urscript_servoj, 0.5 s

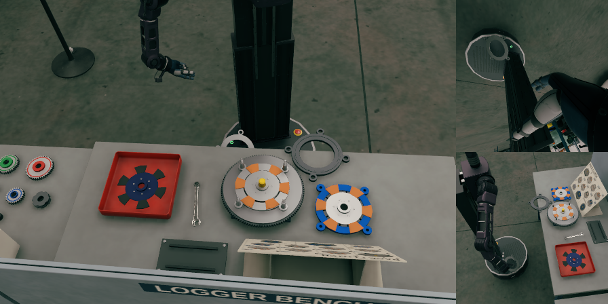R joints -45 54 -20 64 122 -60 62, -9 -327 861, 21 94 -27, -60 -9 -79, 81, tips 12 -11 103, 20 89 104, 5 89 105, -8 34 55, -18 33 50. Torso joints 887. Base. Camera 1363 -258 2170, -58 2 -81, 13 99 -7
servoj([-0.7796, 0.9464, -0.3508, 1.1157, 2.1228, -1.0547, 1.0790])
rq_move(0)
set_thumb([0.012, -0.011, 0.103])
set_index([0.020, 0.089, 0.104])
set_middle([0.005, 0.089, 0.105])
set_ring([-0.008, 0.034, 0.055])
set_little([-0.018, 0.033, 0.050])
set_torso([0.887])
set_base([0.000, 0.000, 0.0000])

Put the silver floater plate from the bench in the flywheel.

servoj([-0.7753, 0.9404, -0.3486, 1.1059, 2.1165, -1.0603, 1.0765])
set_thumb([0.012, -0.012, 0.103])
set_ring([-0.008, 0.033, 0.056])
set_torso([0.833])
